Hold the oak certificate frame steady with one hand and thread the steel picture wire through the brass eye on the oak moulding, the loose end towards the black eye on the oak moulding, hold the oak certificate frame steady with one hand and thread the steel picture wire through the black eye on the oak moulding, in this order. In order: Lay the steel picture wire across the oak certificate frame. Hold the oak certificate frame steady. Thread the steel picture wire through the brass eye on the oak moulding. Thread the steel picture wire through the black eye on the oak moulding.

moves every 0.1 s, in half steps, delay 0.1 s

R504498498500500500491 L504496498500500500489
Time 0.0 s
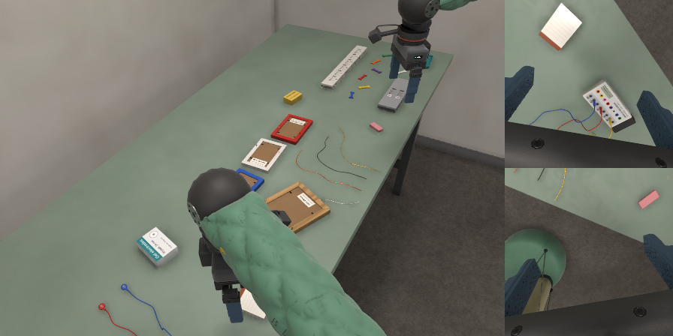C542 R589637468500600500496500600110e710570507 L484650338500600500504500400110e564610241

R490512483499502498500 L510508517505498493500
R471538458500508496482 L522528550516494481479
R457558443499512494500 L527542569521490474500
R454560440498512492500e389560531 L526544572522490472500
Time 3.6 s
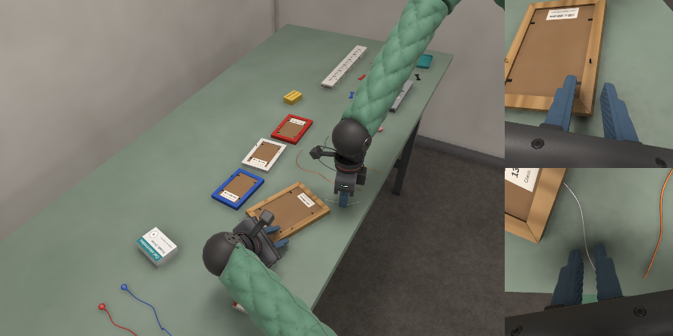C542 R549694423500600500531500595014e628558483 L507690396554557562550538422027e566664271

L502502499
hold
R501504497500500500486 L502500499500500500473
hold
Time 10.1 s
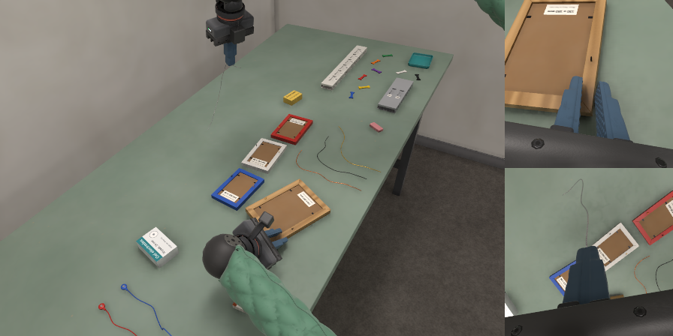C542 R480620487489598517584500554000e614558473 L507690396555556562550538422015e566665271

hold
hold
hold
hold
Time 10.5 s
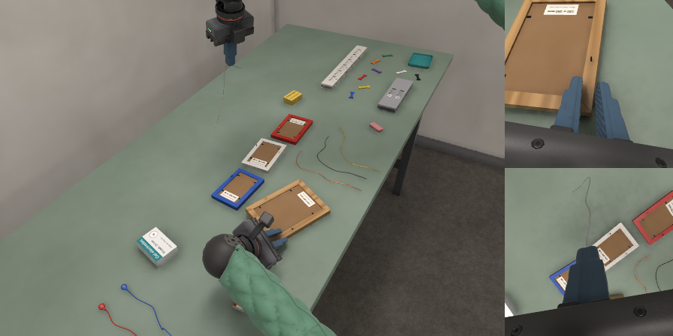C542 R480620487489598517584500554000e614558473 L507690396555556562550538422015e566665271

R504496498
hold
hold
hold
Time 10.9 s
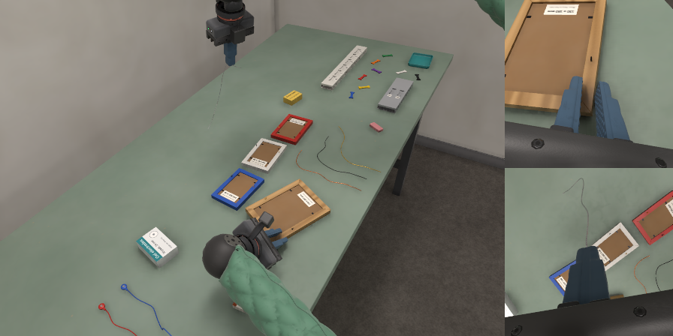C542 R480620487489598517584500554000e614558473 L507690396555556562550538422015e566665271

hold
hold
hold
hold
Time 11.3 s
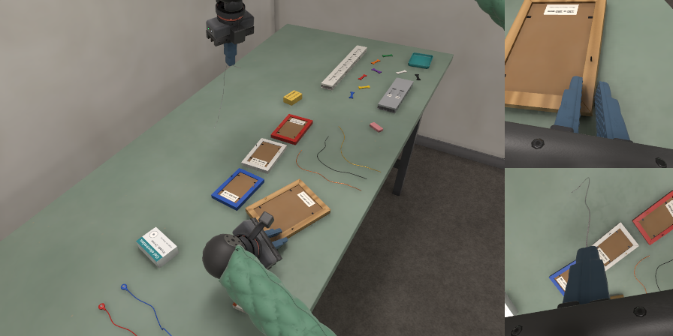C542 R480620487489598517584500554000e614558473 L507690396555556562550538422015e566665271

hold
hold
hold
hold
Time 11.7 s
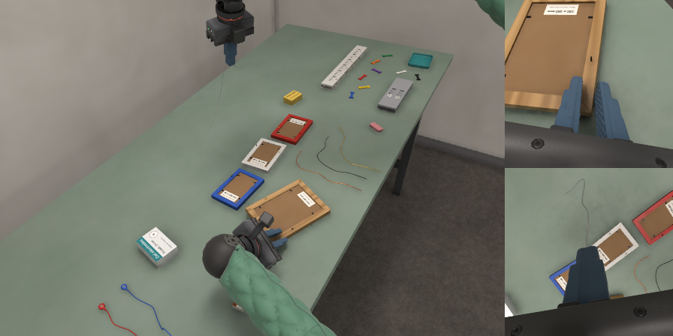C542 R480620487489598517584500554000e614558473 L507690396555556562550538422015e566665271

hold
hold
hold
hold
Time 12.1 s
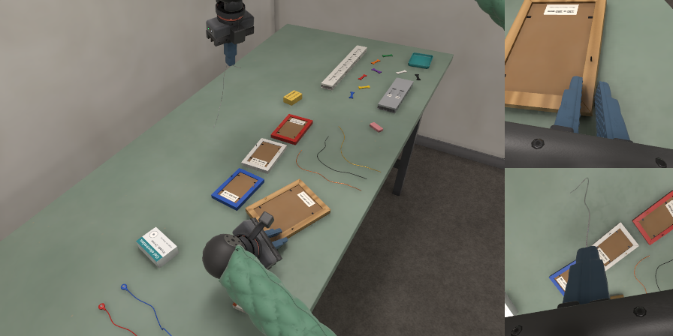C542 R480620487489598517584500554000e614558473 L507690396555556562550538422015e566665271

hold
hold
hold
hold
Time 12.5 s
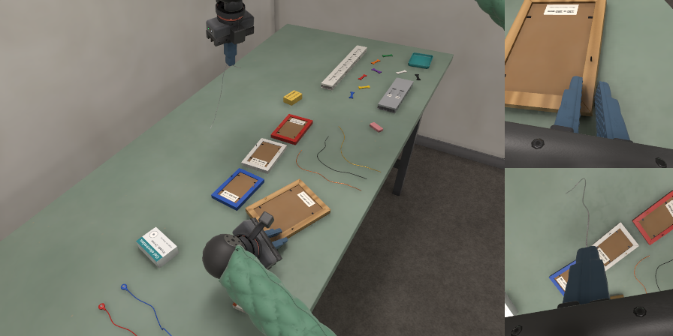C542 R480620487489598517584500554000e614558473 L507690396555556562550538422015e566665271

hold
hold
hold
hold
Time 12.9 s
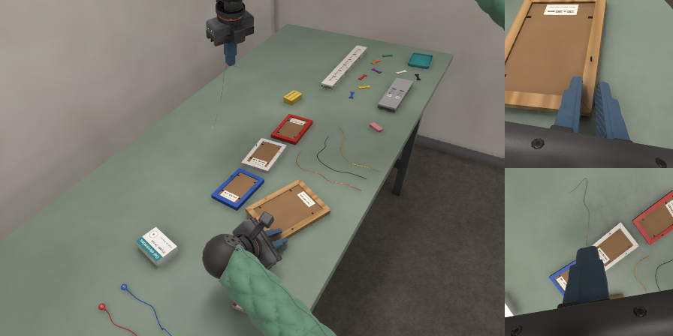C542 R480620487489598517584500554000e614558473 L507690396555556562550538422015e566665271

hold
hold
hold
hold
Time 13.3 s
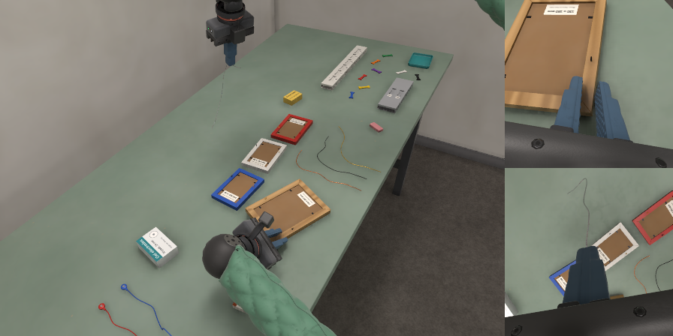C542 R480620487489598517584500554000e614558473 L507690396555556562550538422015e566665271

hold
hold
hold
hold
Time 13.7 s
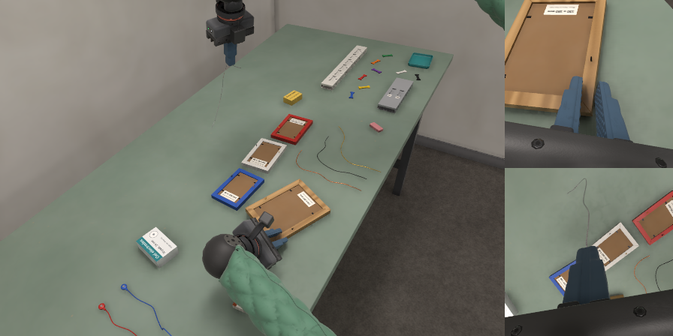C542 R480620487489598517584500554000e614558473 L507690396555556562550538422015e566665271

hold
hold
hold
hold
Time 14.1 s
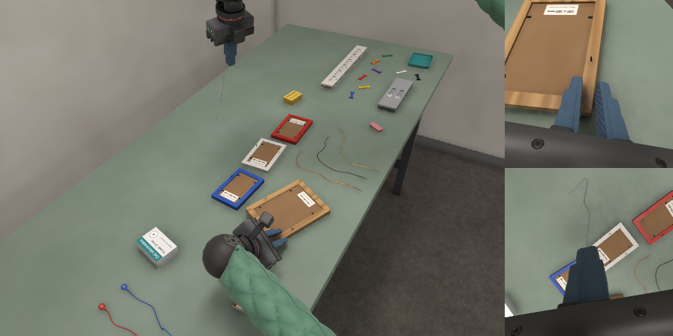C542 R480620487489598517584500554000e614558473 L507690396555556562550538422015e566665271

hold
hold
hold
hold
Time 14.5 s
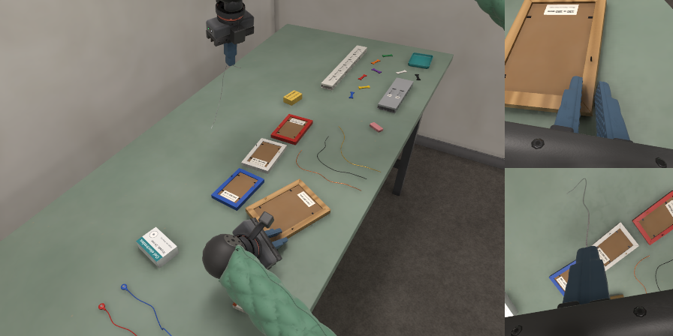C542 R480620487489598517584500554000e614558473 L507690396555556562550538422015e566665271

hold
hold
hold
hold
hold
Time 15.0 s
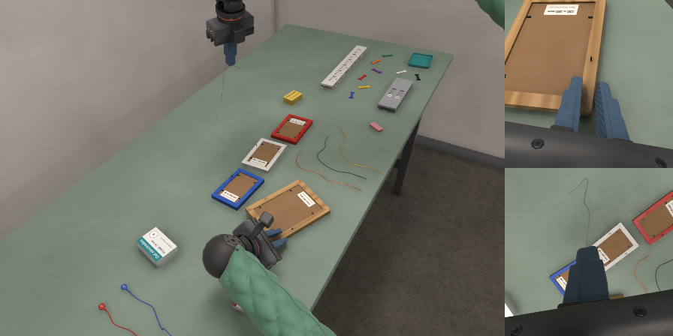C542 R480620487489598517584500554000e614558473 L507690396555556562550538422015e566665271

hold
hold
L504510498498500501507
hold
hold
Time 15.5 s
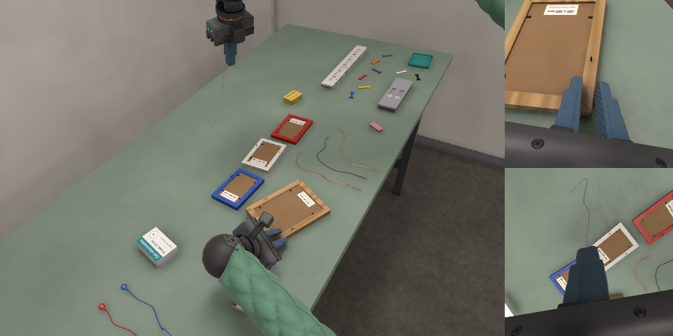C542 R480620487489598517584500554000e614558473 L507690396555556562550537422015e566665271

hold
hold
hold
hold
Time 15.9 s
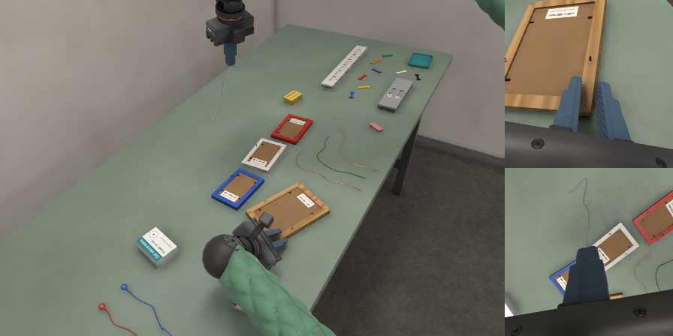C542 R480620487489598517584500554000e614558473 L507691396555556562550538422017e566665271

hold
hold
hold
hold
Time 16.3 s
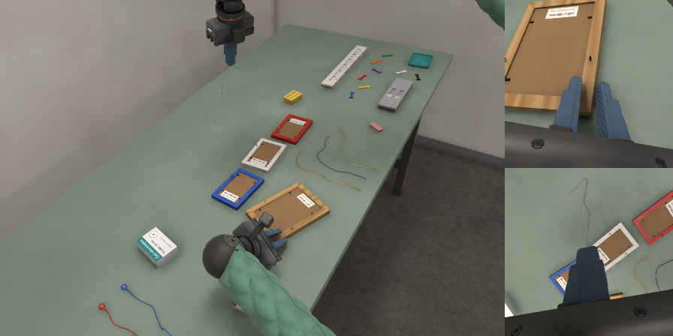C542 R480620487489598517584500554000e614558473 L507691396555556562550538422017e566665271

hold
hold
hold
hold
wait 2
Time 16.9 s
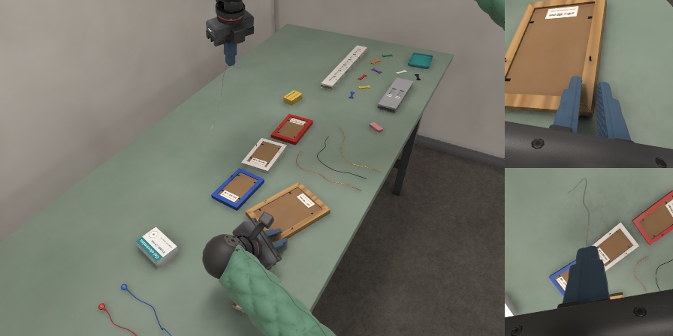C542 R480620487489598517584500554000e614558473 L507691396555556562550538422017e566665271

hold
hold
hold
hold
hold
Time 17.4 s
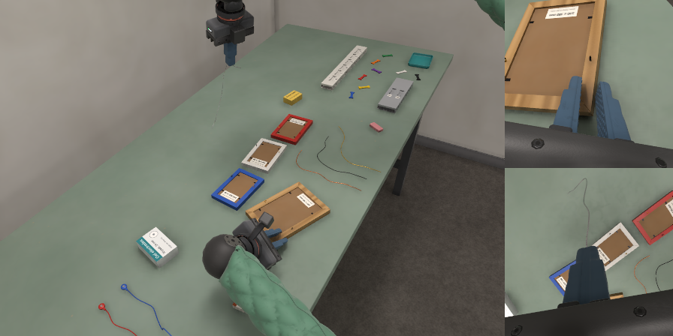C542 R480620487489598517584500554000e614558473 L507691396555556562550538422017e566665271

hold
hold
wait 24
R511520464500506504500
R517544430497514508500
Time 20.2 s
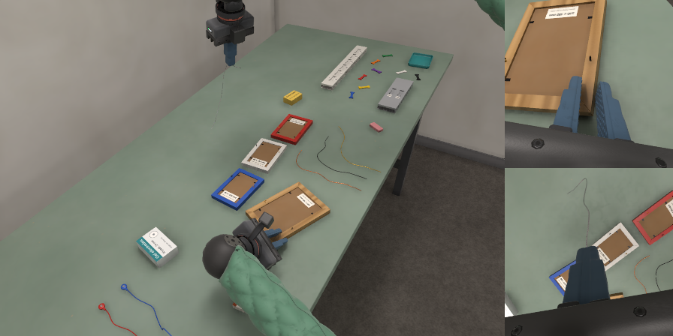C542 R480621486489598517584500554000e614558473 L507691396555556562550538422017e566665271

R523556414497516508500
R523556414497516508500
R523558414495514509500e488516503
R520558417495514507500e485530511
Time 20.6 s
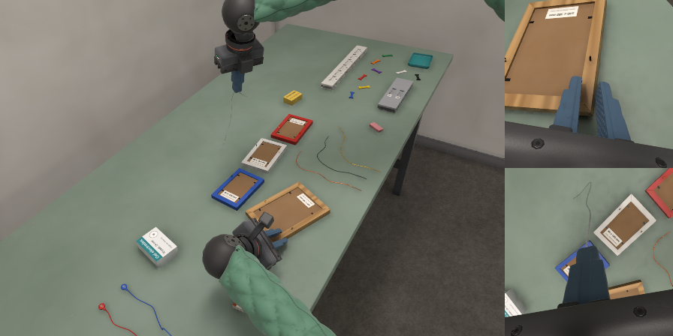C542 R484633469485597517590506544000e618555474 L507691396555556562550538422017e566665271

R520564422495512507500e478530506
R517570430496510506500e470522492
R518578436497508504500
R514580442
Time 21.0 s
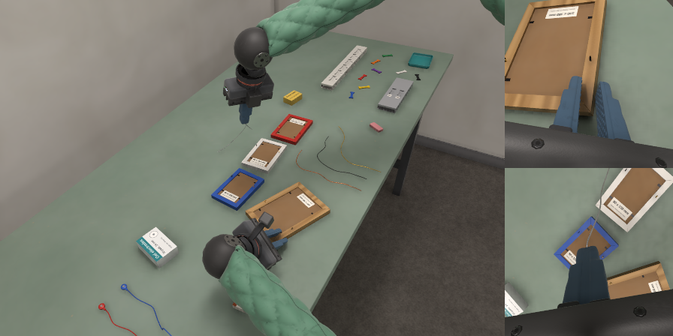C542 R487648454482597516593512536000e617558476 L507691396555556562550538422017e566665271

R513584447499502503500
R512586452499504503500
R512592456
R512594461
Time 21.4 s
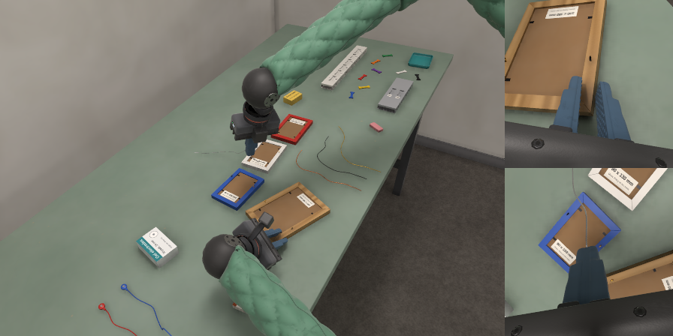C542 R490666443481597516593513533000e612560473 L507691396555556562550538422017e566665271

R511596468
R510590471e452556492
R509566478e464562508
R510538484e475550508
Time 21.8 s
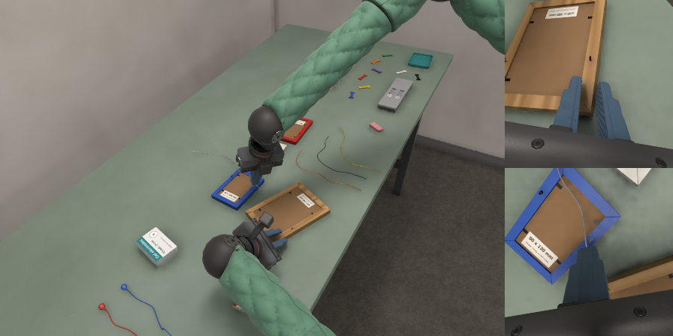C542 R491686437481597516593513533000e605566470 L507691396555556562550538422017e566665271

R506516490
hold
hold
hold
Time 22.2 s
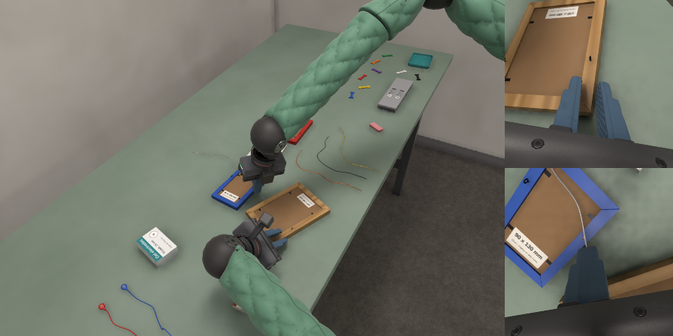C542 R492690436481597516593513533000e603571472 L507691396555556562550538422017e566665271

hold
hold
hold
R504496500
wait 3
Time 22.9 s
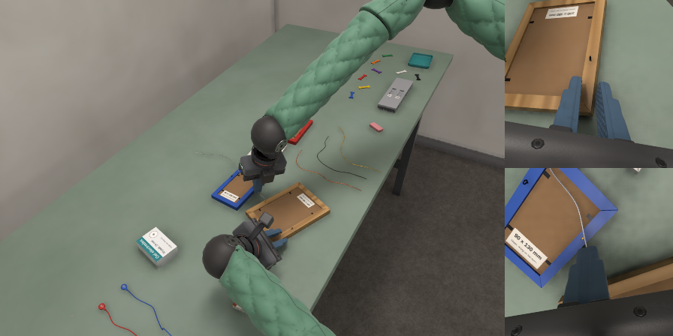C542 R492690436481597515593513533000e604571472 L507691396555556562550538422017e566665271

R499494494500506500500
R499494489500512500500
R500494491500510500500
hold
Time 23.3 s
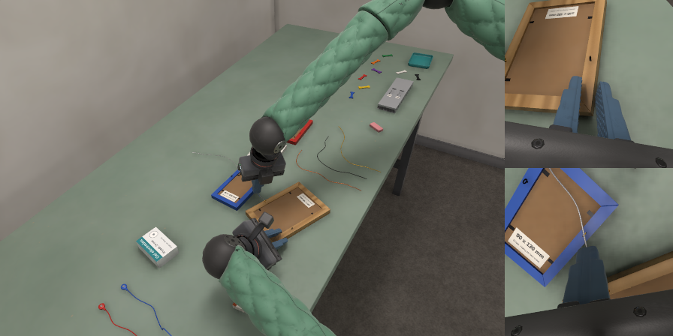C542 R492689435482597516595513528000e603570471 L507691396555556562550538422017e566665271

hold
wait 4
R503496496
hold
R501496497
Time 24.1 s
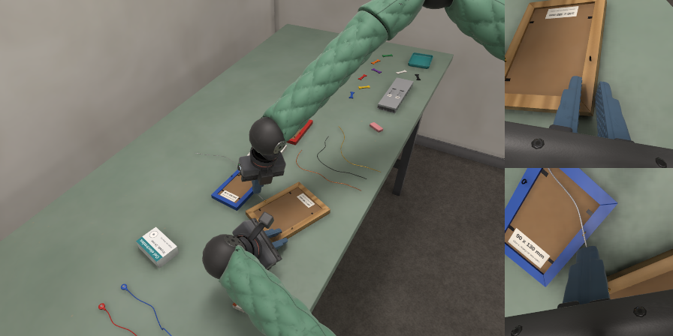C542 R492689435482597516595513528000e603570471 L507691396555556562550538422017e566665271

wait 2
R504496498
R505496496
R506496495
R507496492
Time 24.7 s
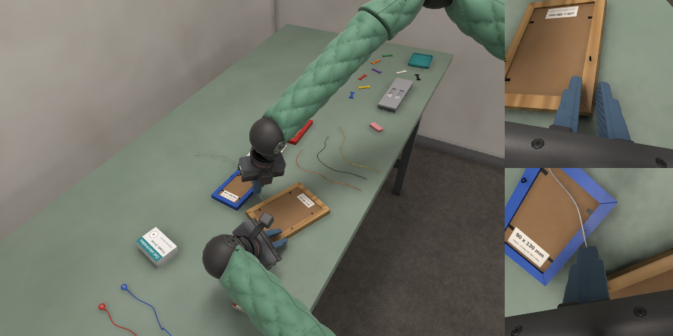C542 R492689434482597516595513528000e603570470 L507691396555556562550538422017e566665271

R509496491
R507498492
hold
R503498496
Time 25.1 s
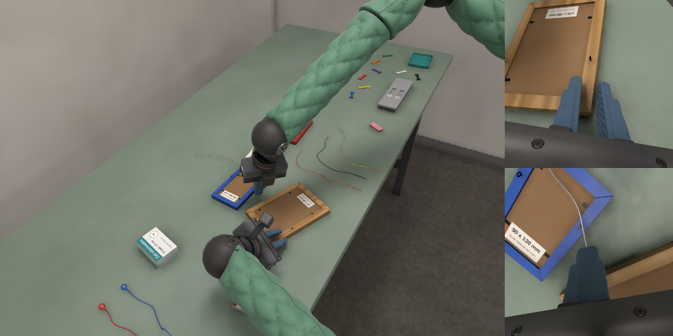C542 R493689433482597516595513528000e603569470 L507691396555556562550538422017e566665271

hold
hold
R507496492
R511496486
R512496483
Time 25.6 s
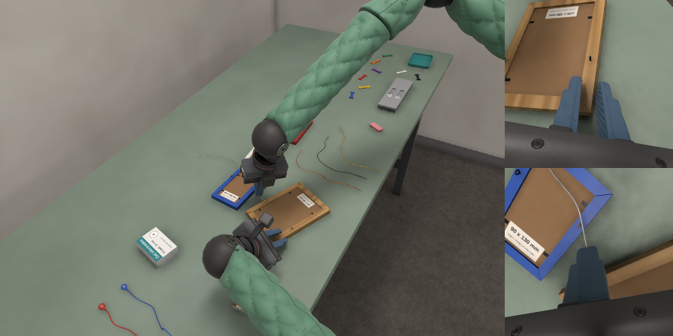C542 R494690432482597516595513528000e603569470 L507691396555556562550538422017e566665271

R512496483
R513498485
R511498486500502500518
R506498490
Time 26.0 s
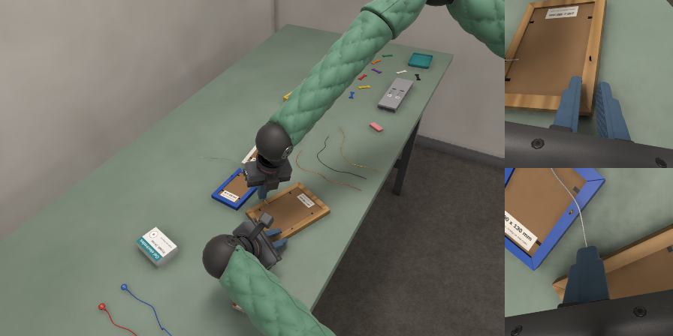C542 R496690429482597516595513528000e603568469 L507691396555556562550538422017e566665271

R504496494
hold
hold
hold
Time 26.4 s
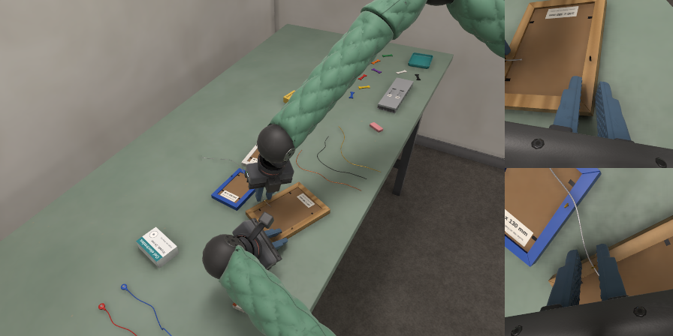C542 R496690428482597516595513527018e603568469 L507691396555556562550538422017e566665271

R508496489499486494500
R513498481498472487500
R517500474498464486500
R517500474497464484500
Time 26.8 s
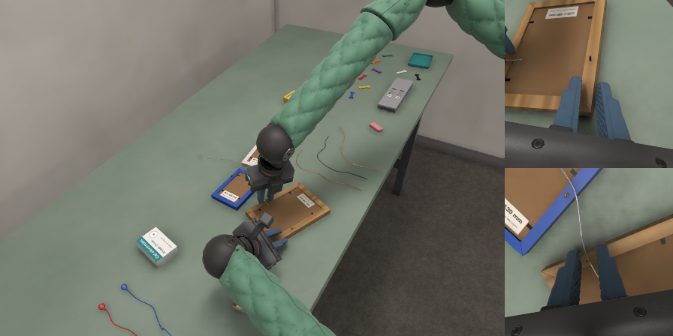C542 R498690426485598514592508539018e603569470 L507691396555556562550538422017e566665271

R517498474497464484500
R516498477496468487500
R513502485497480490500
R507506492
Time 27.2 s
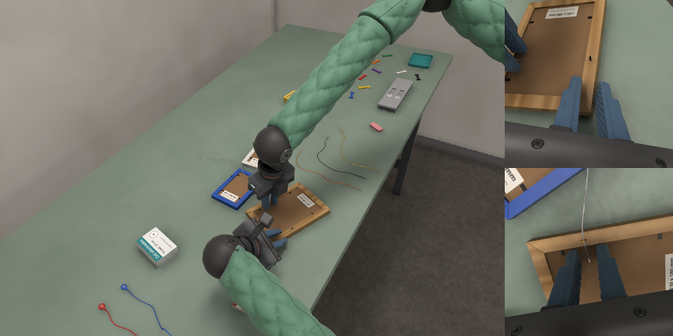C542 R501690421493599509580501559018e602572471 L507691396555556562550538422017e566665271

R503504496
hold
R504498498500500500482
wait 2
R502498499
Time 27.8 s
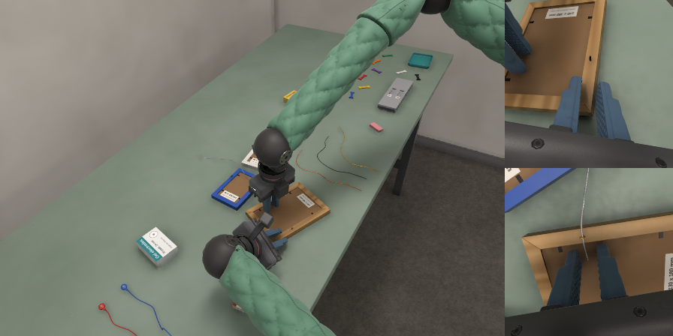C542 R501691421494599508580500561018e601573471 L507691396555556562550538422017e566665271

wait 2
R502498499
R502496499
R505492496
R507490488495502503500
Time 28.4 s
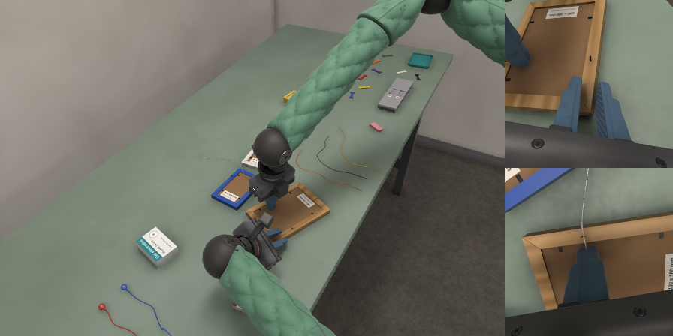C542 R501691421494600508580500561000e601573471 L507691396555556562550538422017e566665271

R512492479491504504500
R517496476487506506500
R518496473485506505500
R518496473483506506500
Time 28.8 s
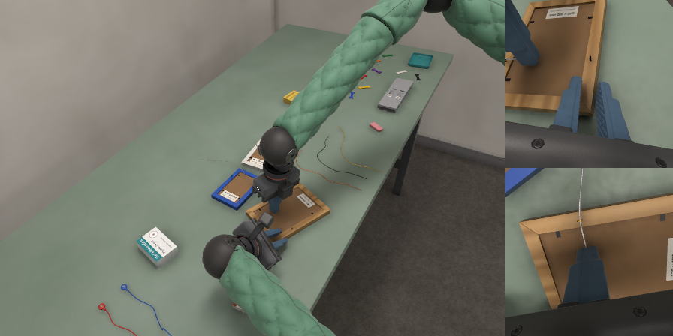C542 R504691417491600501581506558000e603574474 L507691396555556562550538422017e566665271

R518496473485506505520
R513496481490504503500
hold
hold
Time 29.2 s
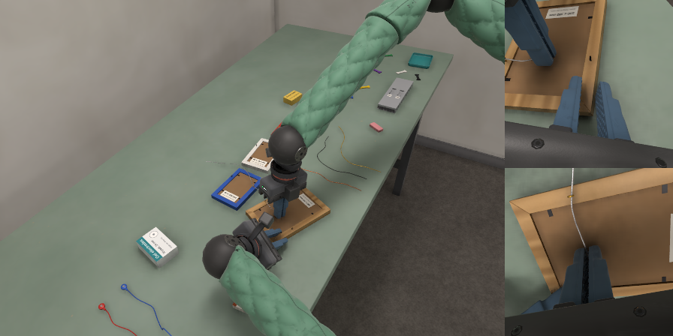C542 R506690412489599493583513554013e607575478 L507691396555556562550538422017e566665271

hold
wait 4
R502494499
R500492500500502500497
R490494511508510498497
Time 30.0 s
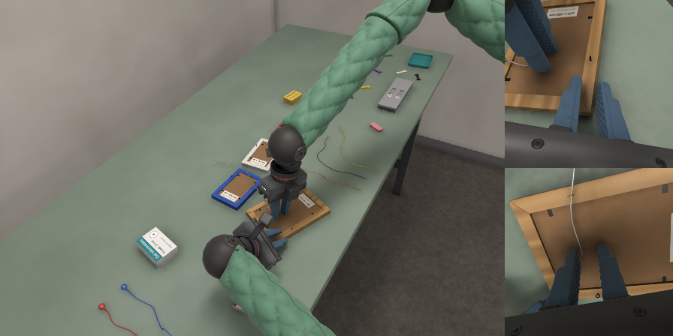C542 R506690413489599493583513554020e607575478 L507691396555556562550538422017e566665271

R481498525517518494500
R475498532523520489500
R475498532522520490500
R485502520515512495500
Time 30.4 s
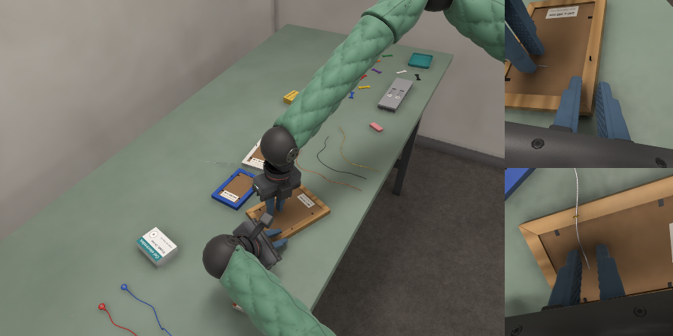C542 R503690417493600503588505546017e602572472 L507691396555556562550538422017e566665271

R495506509
hold
R502498499500500500500
R502498499500500500483
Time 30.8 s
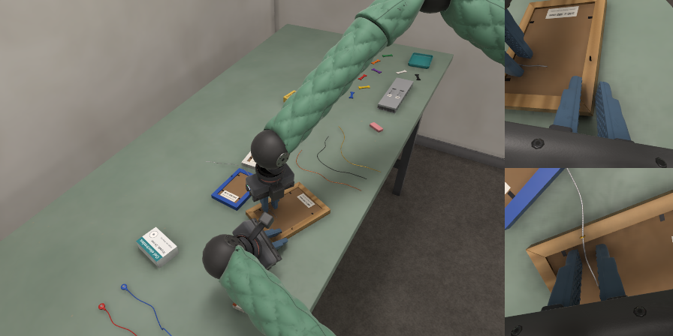C542 R500691420496599510591500542017e599571468 L507691396555556562550538422017e566665271

hold
hold
hold
hold
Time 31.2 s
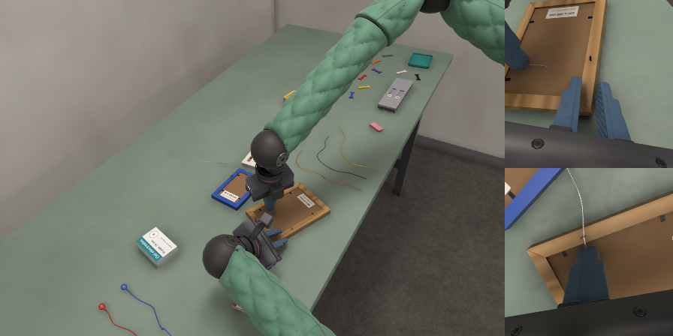C542 R500691420496599510591500542000e599571468 L507691396555556562550538422017e566665271

R503494496
R505490496
R514488487
R523488478498500501500
R526492470493492503500
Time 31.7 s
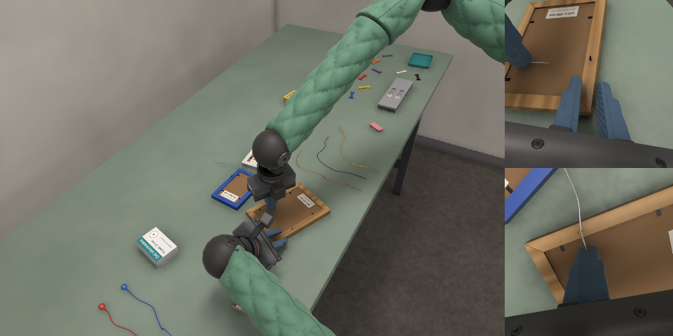C542 R502690418496599510591500542000e600570468 L507691396555556562550538422017e566665271

R524496466486484507500
R524498466478480510500
R522496467478480510500
R516496479486486507500
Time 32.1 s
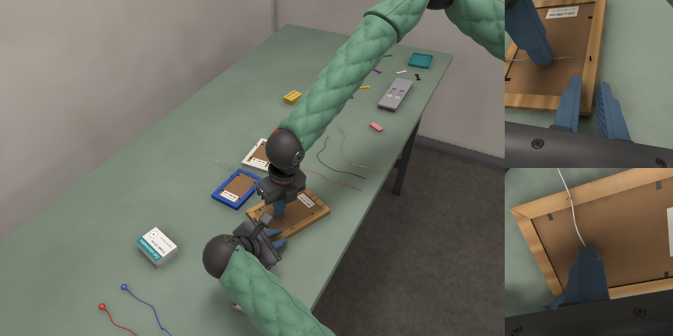C542 R507690412490599498586510551000e604572473 L507691396555556562550538422017e566665271

R506496490
hold
R501496497497500499500 L503506496
hold
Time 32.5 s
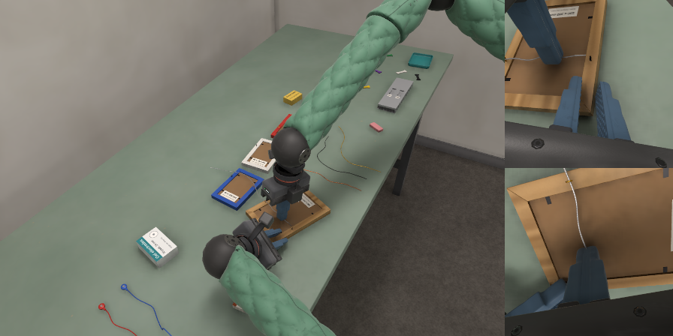C542 R508690410488599493583514554000e607574477 L507691396555556562550538422017e566665271

R502498499500500500500
hold
R503498496
R501502493
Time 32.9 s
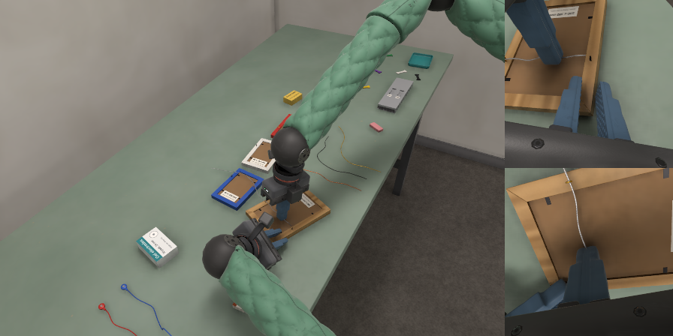C542 R508690410488599493583514554000e607574477 L507691396555556562550538422017e566665271

R500504491501500502500
hold
hold
R502496499
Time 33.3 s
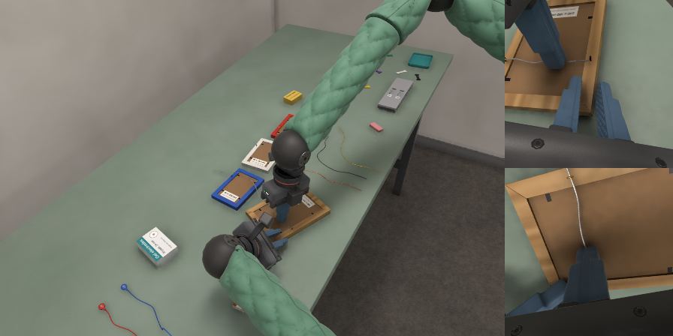C542 R507691409488599493583514554000e606574476 L507691396555556562550538422017e566665271

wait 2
R504494498
R505494497
R506494495
R505496493
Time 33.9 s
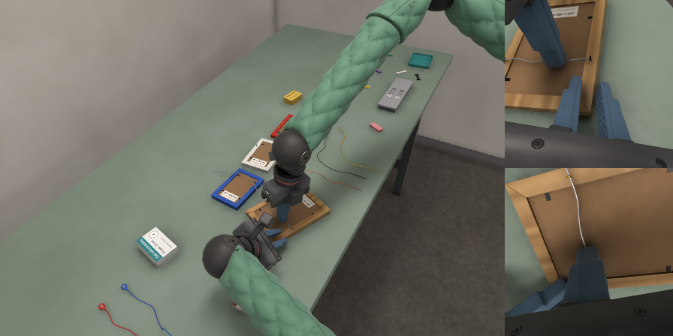C542 R508691409488599493583514554000e606574477 L507691396555556562550538422017e566665271

R506496490
R507496492
hold
R503496496
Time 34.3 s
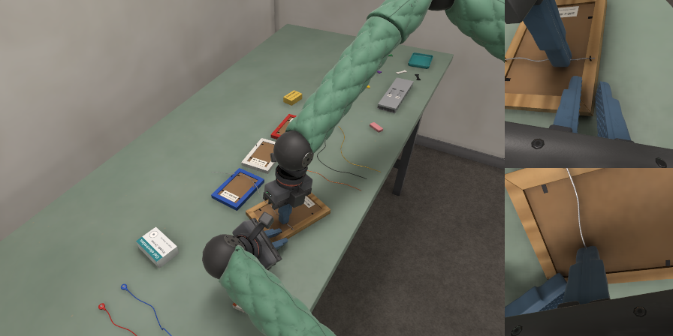C542 R509691408488599493583514554000e606574476 L507691396555556562550538422017e566665271

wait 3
R507496492
R512496483
R515496480
R515496480502500499518
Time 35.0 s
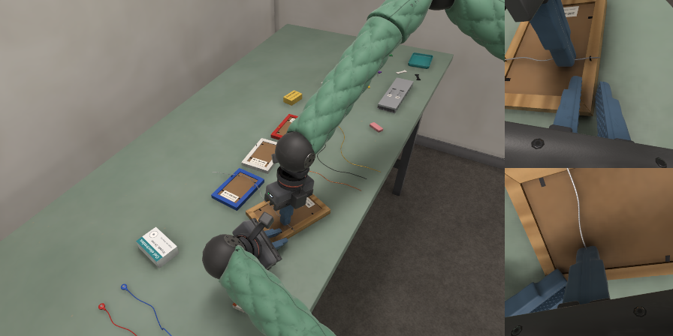C542 R510691406488599493583514554000e606573476 L507691396555556562550538422017e566665271

R512496488
R505496496500500500500
hold
L504506498
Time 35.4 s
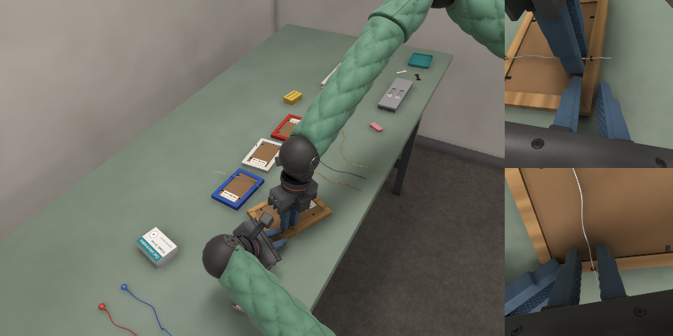C542 R511690404488599493583514554018e606572475 L507691396555556562550537422017e566665271

hold
hold
R510496489509500496500
R518496478517500494500
